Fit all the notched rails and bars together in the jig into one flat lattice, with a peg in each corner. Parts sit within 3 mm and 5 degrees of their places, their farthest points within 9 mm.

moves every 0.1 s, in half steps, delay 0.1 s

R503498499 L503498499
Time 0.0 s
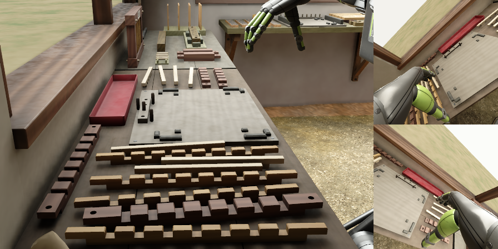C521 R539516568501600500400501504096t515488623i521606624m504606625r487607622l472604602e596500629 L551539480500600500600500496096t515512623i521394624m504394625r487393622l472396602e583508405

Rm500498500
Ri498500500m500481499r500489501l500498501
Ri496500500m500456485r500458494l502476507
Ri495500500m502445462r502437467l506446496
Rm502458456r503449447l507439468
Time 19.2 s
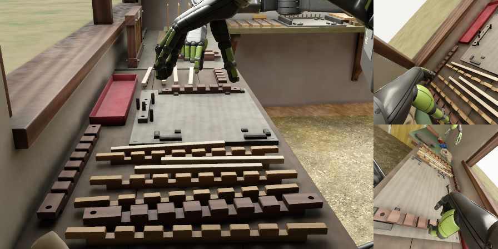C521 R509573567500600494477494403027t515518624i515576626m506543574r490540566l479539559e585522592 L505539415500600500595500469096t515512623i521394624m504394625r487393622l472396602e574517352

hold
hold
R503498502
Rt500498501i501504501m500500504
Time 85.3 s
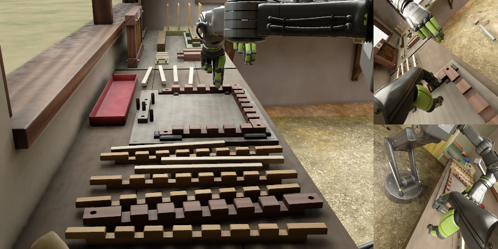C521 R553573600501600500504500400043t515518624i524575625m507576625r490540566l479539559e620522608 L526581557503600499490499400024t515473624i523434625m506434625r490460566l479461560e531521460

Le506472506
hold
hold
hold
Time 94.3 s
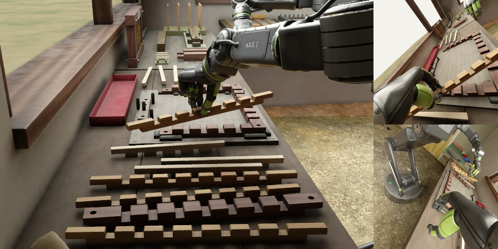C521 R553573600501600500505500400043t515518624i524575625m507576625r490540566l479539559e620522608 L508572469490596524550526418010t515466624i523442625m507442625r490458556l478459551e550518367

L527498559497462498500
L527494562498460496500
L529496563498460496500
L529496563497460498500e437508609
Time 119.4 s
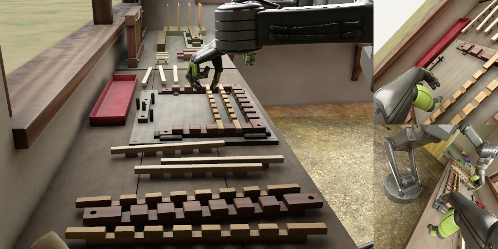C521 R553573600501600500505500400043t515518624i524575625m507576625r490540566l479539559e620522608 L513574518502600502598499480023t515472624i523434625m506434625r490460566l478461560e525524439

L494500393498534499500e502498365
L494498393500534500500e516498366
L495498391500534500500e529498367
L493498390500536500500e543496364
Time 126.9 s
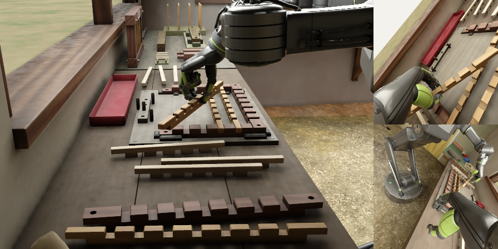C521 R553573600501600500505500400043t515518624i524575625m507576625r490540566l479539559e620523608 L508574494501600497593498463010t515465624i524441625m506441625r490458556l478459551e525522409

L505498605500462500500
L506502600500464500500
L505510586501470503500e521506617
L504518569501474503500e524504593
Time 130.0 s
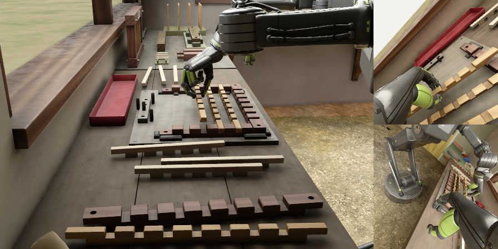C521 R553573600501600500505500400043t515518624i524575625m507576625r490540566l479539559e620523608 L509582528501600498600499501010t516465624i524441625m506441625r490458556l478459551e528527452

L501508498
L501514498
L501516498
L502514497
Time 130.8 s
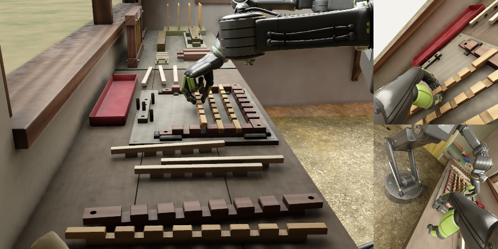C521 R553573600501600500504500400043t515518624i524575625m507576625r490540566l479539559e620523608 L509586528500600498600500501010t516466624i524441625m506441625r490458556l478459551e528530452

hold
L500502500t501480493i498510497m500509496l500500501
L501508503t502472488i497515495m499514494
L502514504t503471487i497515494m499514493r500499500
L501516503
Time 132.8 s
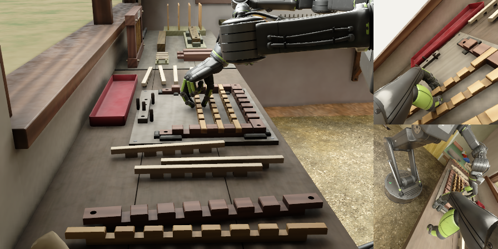C521 R553573600501600500504500400043t515518624i524575625m507576625r490540566l479539559e620523608 L509589529500600498600500501018t514470624i522437625m506437625r490457556l478459551e529532453

L501446487500502500500i501498500r500502506l501502506e492464490
L500432474500508500500r500501503l500500504
L498442442501516498500r500500502l500500502
L496462412499524497500m500499501r500500502l500500502
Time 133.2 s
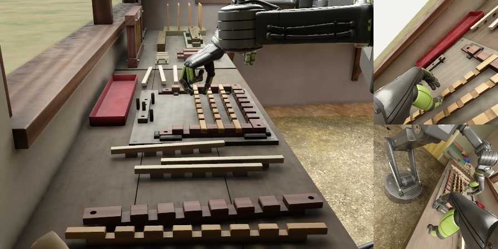C521 R553573600501600500504500400043t515518624i524575625m507576625r490540566l479539559e620523608 L508577525499600499600501497021t514471624i523435625m506435625r490459562l478460556e527525449

L493482394499530497500
L492494389499534497500t501500500r500500502e492492363
L492498389499534497500r500500502l501500502e505494364
L493498390499534497500r500500502e518496365
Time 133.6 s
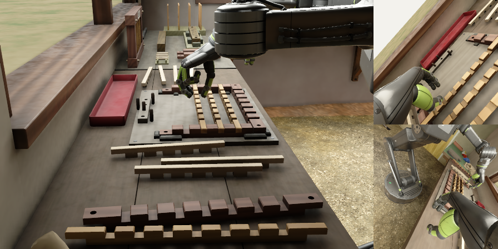C521 R553573600501600500505500400043t515518624i524575625m507576625r490540566l479539559e620523608 L507574503500600499597500474022t515471624i523435625m506434625r490460564l478460558e524523423

L495500388499534497500r500500502e532500362
L495500388500532496500l500501501e544494369
L493498387500532496500
L492498389499532497500
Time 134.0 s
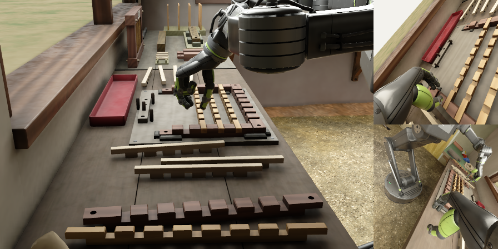C521 R553573600501600500504500400043t515518624i524575625m507576625r490540566l479539559e620523608 L506574479502600499587498451022t515471624i523435625m506434625r490460566l479461560e530522394

L492496389498534499500
L493500387499534497500
L492498389499532497500
L491498386498532499500
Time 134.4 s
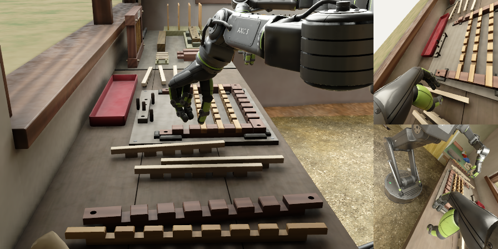C521 R553573600501600500504500400043t515518624i524575625m507576625r490540566l479539559e620523608 L504574455502600498573497431022t515471624i523435625m506434626r490460566l479461560e546521370

L493498387498534499500
L493498390498534499500
L493500390498534499500
L493500387498536499500
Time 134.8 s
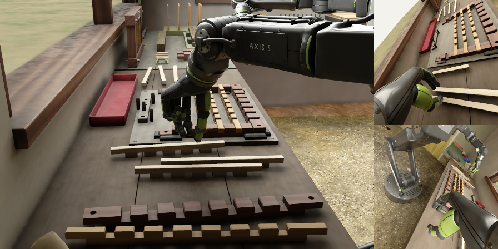C521 R553573600501600500504500400043t515518624i524575625m507576625r490540566l479539559e620523608 L502574431502600497554496416022t515471624i523435625m506434626r490460566l479461560e562521358

L493498390498536499500
L495498391497534498500
L493498390497534498500
L494500393498534499500
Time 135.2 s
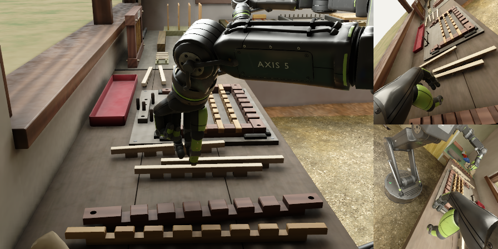C521 R553573600501600500505500400043t515518624i524575625m507576625r490540566l479539559e619523608 L501574407502600495531495405022t515471624i523435625m506434626r490460566l479461560e571520353

L495504398498532499500
L496510405497530501500
L497520422497526501500
L498530440497520501500e484500507
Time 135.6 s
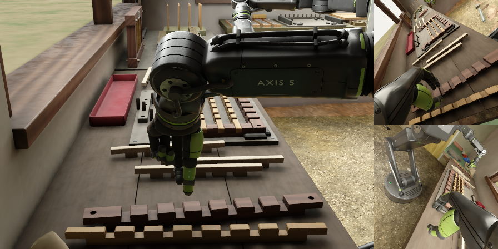C521 R553573600501600500505500400043t515518624i524575625m507576625r490540566l479539559e619523608 L500575386501600494509494401022t515471624i523435625m506434625r490460566l479461560e571521353

L501532465498512499500e487500506
L500526486e492500502
L502516497e494502501
L503502499497500501500e500500500
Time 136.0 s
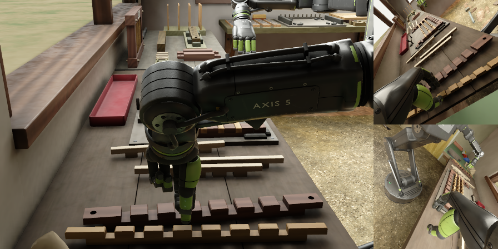C521 R553573600501600500504500400043t515518624i524575625m507576625r490540566l479539559e619523608 L499582380501600494502494400022t515471624i523435625m506434625r490460566l479461560e568521355

Le500500500
hold
hold
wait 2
L502498504
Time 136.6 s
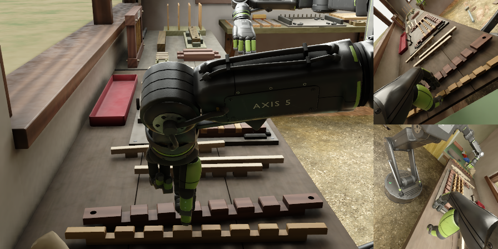C521 R553573600501600500504500400043t515518624i524575625m507576625r490540566l479539559e619523608 L499582379501600493502493400022t515471624i523435625m506434625r490460566l479461560e568521355

hold
hold
hold
L502506501
L500514500501500503500
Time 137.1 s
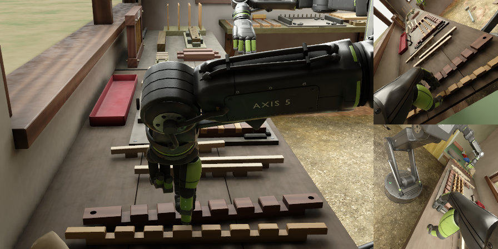C521 R553573600501600500505500400043t515518624i524575625m507576625r490540566l479539559e620523608 L499582380501600493502493400022t515471624i523435625m506434625r490460566l479461560e568521355

L500522500
L502524501
L502522501
L502516501
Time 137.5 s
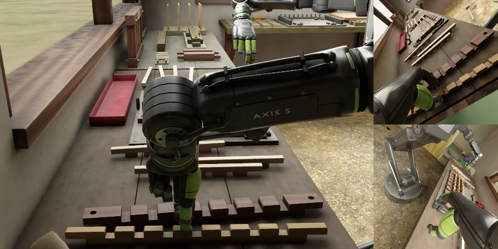C521 R553573600501600500504500400043t515518624i524575625m507576625r490540566l479539559e620523608 L499587380500600493502493400022t515471624i523435625m506434625r490460566l479461560e568522355

L502508501
hold
hold
hold
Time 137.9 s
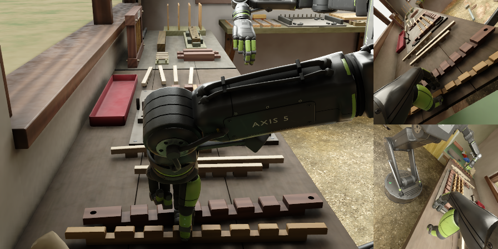C521 R553573600501600500505500400043t515518624i524575625m507576625r490540566l479539559e620523608 L499589380500600493502493400022t515472624i523435625m506434625r490460566l479461560e567522355

Lt500496501i501503501m500505500
hold
Lt500495500i500504500m500506500
Lt500493500i500506500m500506500
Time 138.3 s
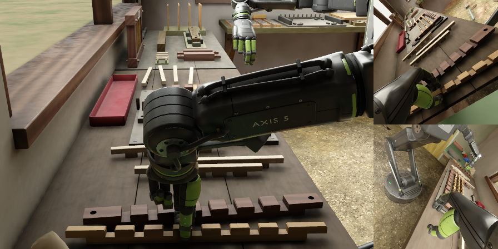C521 R553573600501600500504500400043t515518624i524575625m507576625r490540566l479539559e620523608 L499589380500600493502493400016t515469625i524438626m506439626r490460566l479461560e567522355

Lt500493500i500506500m500505500
Lt500499499i500506500m500501499
Lt500494498i499502499m500503498
Lt501488496i499503498m500505498r500500498l500499498
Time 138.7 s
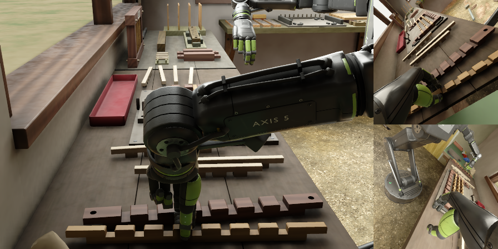C521 R553573600501600500504500400043t515518624i524575625m507576625r490540566l479539559e620523608 L499589380500600493502493400011t515468626i524442626m506441626r490460566l479461560e567522355

Lt501483495i499505498m500507498r500500497l501500497
Lt501483495i499506498l501500497
L503490499m500507497r500500497l501499497
L500478500499500497500t501485495i498507497r500500497l501500497
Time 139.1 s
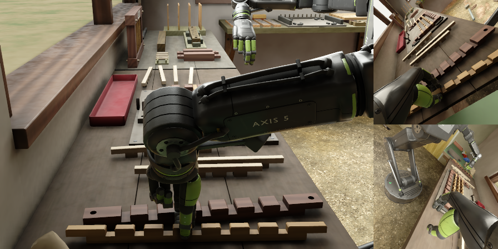C521 R553573600501600500505500400043t515518624i524575625m507576625r490540566l479539559e619523608 L499589380500600493502493400009t515466625i524441626m506441626r490460563l479461557e567522355

L499458502500500496500m499508496l500500498
L499438502500500496500r500500497l500500498
L499428516500494496500
L502430546501484498500i499507498m500507497r499499497l500499498
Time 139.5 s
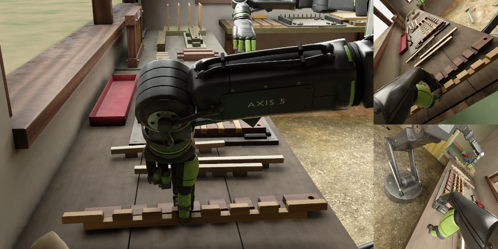C521 R553573600501600500505500400043t515518624i524575625m507576625r490540566l479539559e620523608 L499580380503600493502493400009t515466625i523441625m506442626r491460560l479461554e567521355

L502448577500476500500
L502474598500468500500
L502492610500464500500r500499498l500499498
L502498614500462500500
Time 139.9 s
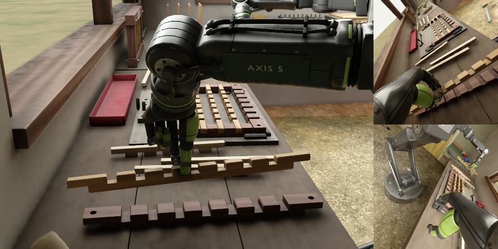C521 R553573600501600500504500400043t515518624i524575625m507576625r490540566l479539559e620523608 L498571397505600494521493403009t515466625i523441626m506442626r490459558l479460552e569520354

L503498613502462501500
Re499500502 L504498614502462501500r500498499e474494515
L503496615502462501500
L503494615502462501500
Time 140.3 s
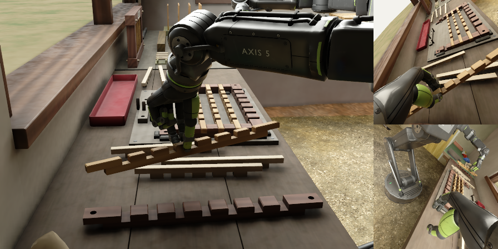C521 R553573600501600500505500400043t515518624i524575625m507576625r490540566l479539559e619523608 L498571422507600495547492412009t515466625i523441626m506442626r490458556l478459551e565520356

L504498614501460498500
Re500502500 L503498613501460498500e436496550
L501498612500462500500e431492561
L503496613500462500500e426494569
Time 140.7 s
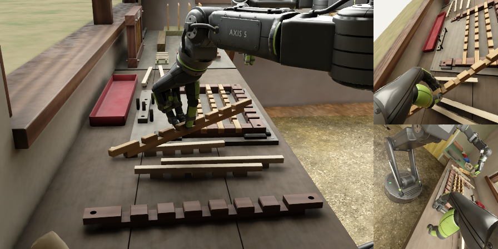C521 R553573600501600500505500400043t515518624i524575625m507576625r490540566l479539559e620523608 L498572446508600497570492429009t515466625i523441626m506442626r490457556l478459551e553519364

L503496613500460500500e425498583
L503496613502460501500e428492596
Re500494500 L502498610502462501500
L502496610502462501500
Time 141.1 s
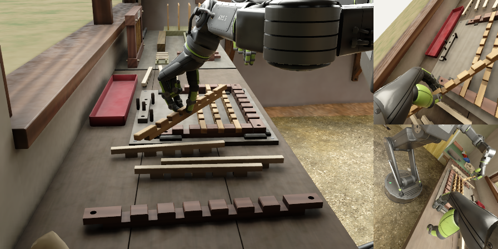C521 R553573600501600500505500400043t515518624i524575625m507576625r490540566l479539559e620523608 L498572471509600499587492451009t515466625i524441626m506442626r490457556l478459551e537518382

L503496613502460501500
L504500611500460500500
L503498608500462500500
L503500605502464501500
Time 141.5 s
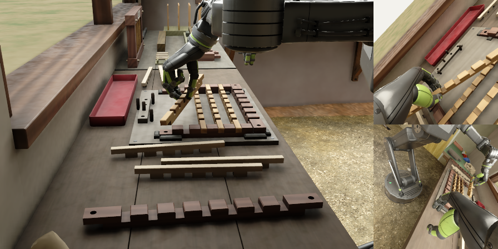C521 R553573600501600500504500400043t515518624i524575625m507576625r490540566l479539559e620522608 L498572495509600502597491478009t515466625i524441626m506442626r490457556l478459551e526517408

L502504595502468501500e496502623
L502514579502472501500e505504602
L503520556502480501500
L501524532502488501500
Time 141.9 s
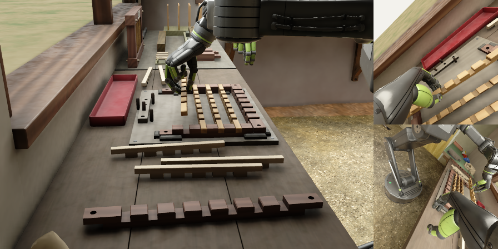C521 R553573600501600500504500400043t515518624i524575625m507576625r490540566l479539559e620522608 L498574515509599504600491500009t515466625i524441626m506442626r490457556l478459551e524518434

L500518512
hold
hold
hold
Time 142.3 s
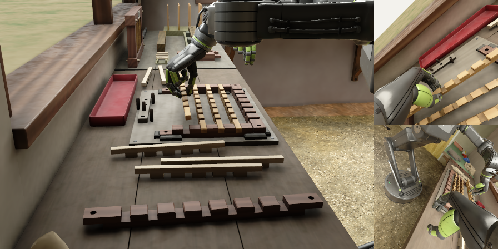C521 R553573600501600500505500400043t515518624i524575625m507576625r490540566l479539559e620522608 L498578518509599505600491504009t515466625i524441626m506442626r490457556l478459551e525521440

hold
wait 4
L502498497
L501498494
hold
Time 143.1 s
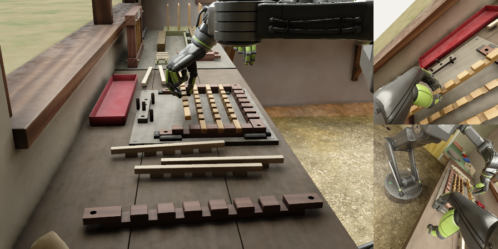C521 R553573600501600500504500400043t515518624i524575625m507576625r490540566l479539559e620522608 L498578518509600505600491504009t515466625i524441626m506442626r490457556l478459551e525521439

hold
hold
L503500499499500506500
L504502498497502512500
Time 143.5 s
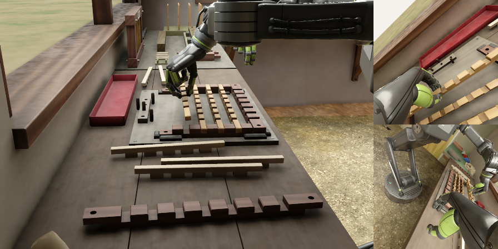C521 R553573600501600500505500400043t515518624i524575625m507576625r490540566l479539559e620522608 L498578518509600505600491504009t515466625i524441626m506442626r490457556l478459551e524521439

L504504498496504514500
L503504499497504512500
L503504499497502508500
L502506497
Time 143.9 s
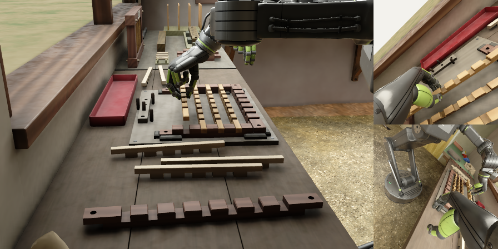C521 R553573600501600500504500400043t515518624i524575625m507576625r490540566l479539559e620522608 L498579518500600502600500502009t515466625i524441626m506442626r490457556l478459551e525521440

hold
hold
hold
hold
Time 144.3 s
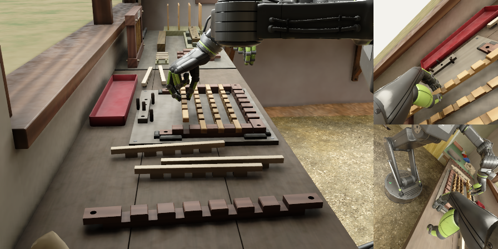C521 R553573600501600500504500400043t515518624i524575625m507576625r490540566l479539559e620522608 L498580518498600501600502502009t515466625i524441626m506442626r490457555l478459551e525521440

hold
L503500499
L502502501503500499500
L502508501
L501512498
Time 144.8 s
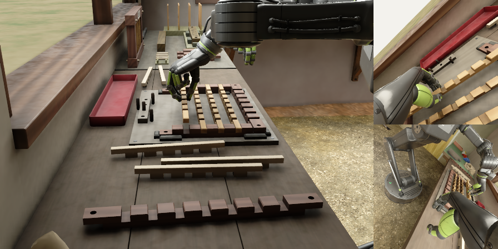C521 R553573600501600500504500400043t515518624i524575625m507576625r490540566l479539559e620522608 L498581518499600502600501502009t515466625i524441626m506442626r490457556l478459551e525522441

L502516497
L502514497
L501508498
hold
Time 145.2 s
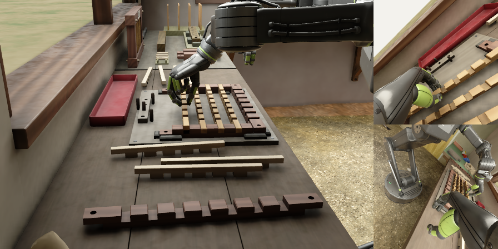C521 R553573600501600500504500400043t515518624i524575625m507576625r490540566l479539559e620522608 L499584518499600502600501502009t515466625i523441626m506442626r490457556l478459551e525524441

hold
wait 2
L502504497t503477492i499511496m499511495r500500501l500500501
L501510494t504469486i498515493m499515492
L500516493t504468485
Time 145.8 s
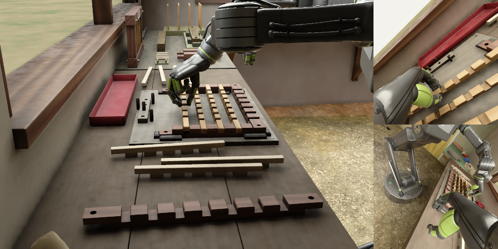C521 R553573600501600500505500400043t515518624i524575625m507576625r490540566l479539559e620522608 L499585518499600502600501502009t515466625i524442626m506442626r490457556l478459551e525524441

L501518494i496515494
L503520495m498515493r499500499l500499499
L502520497t503469486e502504508
hold
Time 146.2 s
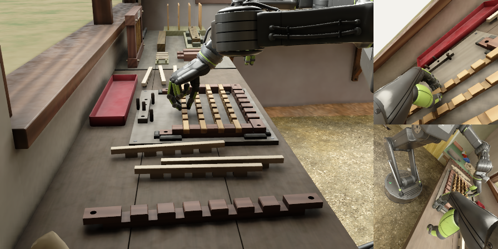C521 R553573600501600500504500400043t515518624i524575625m507576625r490540566l479539559e620522608 L499587518499600503600501502008t516464624i524441625m507442625r490457556l478458551e525526440

L500514496
Li498516493
hold
hold
L502506497t501484495i498508498m501508497
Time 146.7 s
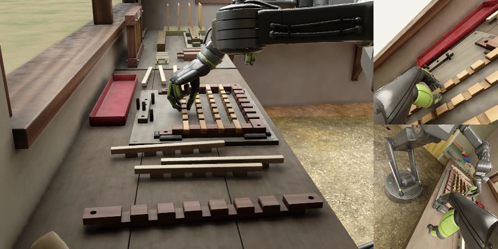C521 R553573600501600500505500400043t515518624i524575625m507576625r490540566l479539559e619522608 L498588518498600503600502502008t515465624i525442625m505442625r489457556l478458551e525525441

L504498498500500500500t499500500i499500500m500500501
L503496499t500502500i499498500m500498500
Lt500504500i500496500m499496500
Lt500510499i500490500m499490499r500501502l500501501
